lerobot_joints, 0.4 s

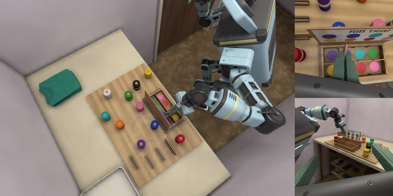R joints 67 7 -1 133 -78 85 -32, 371 -61 243, -12 99 2, 95 11 28, 110. L joints 102 131 -55 131 -92 70 50, 300 592 159, 41 36 -84, 66 -76 0, 2. Torso joints 278. Base. Camera 336 867 1051, 11 -31 -94, -93 -38 1
{"right_j1.pos": 67.3, "right_j2.pos": 7.1, "right_j3.pos": -0.6, "right_j4.pos": 132.8, "right_j5.pos": -78.3, "right_j6.pos": 85.2, "right_j7.pos": -32.1, "right_grip.pos": 100, "left_j1.pos": 101.5, "left_j2.pos": 131.4, "left_j3.pos": -54.6, "left_j4.pos": 131.2, "left_j5.pos": -91.7, "left_j6.pos": 70.2, "left_j7.pos": 49.8, "left_grip.pos": 2, "t1.pos": 277.9, "forward.pos": 0.0, "left.pos": 0.0, "turn_left.pos": 0.0}

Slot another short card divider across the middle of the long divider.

{"right_j1.pos": 67.3, "right_j2.pos": 7.1, "right_j3.pos": -0.6, "right_j4.pos": 132.9, "right_j5.pos": -78.3, "right_j6.pos": 85.2, "right_j7.pos": -32.1, "right_grip.pos": 100, "left_j1.pos": 88.4, "left_j2.pos": 120.4, "left_j3.pos": -46.8, "left_j4.pos": 132.2, "left_j5.pos": -102.2, "left_j6.pos": 76.9, "left_j7.pos": 77.5, "left_grip.pos": 0, "t1.pos": 277.8, "forward.pos": -0.1, "left.pos": 0.0, "turn_left.pos": 0.0}
